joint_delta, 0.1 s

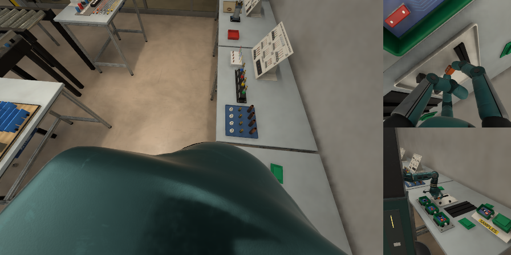R joints 93 4 91 -10 -103 -53, 95 -354 35, 35 -31 -88, 66 -59 47, 30, tips 0 30 106, 17 10 155, -18 10 155. Torso joints 835. Base. Camera 85 26 859, 39 19 -90, 43 -90 0

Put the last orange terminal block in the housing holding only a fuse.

R478493548476472490498t500500499i499500499m502499500 B500500500
